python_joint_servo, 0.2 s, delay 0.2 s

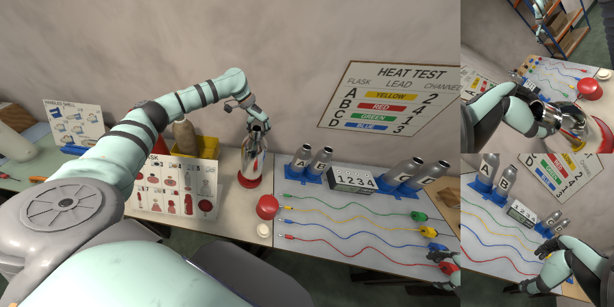R joints -3 98 -29 123 45 -41 82, 354 -429 223, 0 0 -100, 99 -12 0, 54, tips 13 6 104, 17 73 105, 3 73 105. L joints 68 49 -53 73 130 -85 -28, 544 156 340, 0 0 -100, -11 99 0, 40, tips 13 -10 105, 17 -63 106, 4 -62 106. Torso joints 354. Base. Head 27 47. Camera 80 35 743, 59 31 -75, 45 -89 -2
right.servo_j([-0.045, 1.704, -0.514, 2.148, 0.793, -0.723, 1.433])
right.gripper.move(0.054)
right.move_thumb(0.013, 0.006, 0.104)
right.move_index(0.017, 0.073, 0.105)
right.move_middle(0.003, 0.073, 0.105)
left.servo_j([1.182, 0.848, -0.930, 1.277, 2.276, -1.478, -0.484])
left.gripper.move(0.040)
left.move_thumb(0.013, -0.010, 0.105)
left.move_index(0.017, -0.063, 0.106)
left.move_middle(0.004, -0.062, 0.106)
torso.move(0.354)
base.move(0.000, 0.000, 0.000)
head.move(0.466, 0.818)

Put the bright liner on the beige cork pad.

right.move_thumb(0.013, 0.006, 0.105)
right.move_middle(0.003, 0.072, 0.105)
left.gripper.move(0.021)
left.move_thumb(0.015, -0.033, 0.100)
left.move_index(0.017, -0.049, 0.102)
left.move_middle(0.004, -0.052, 0.103)
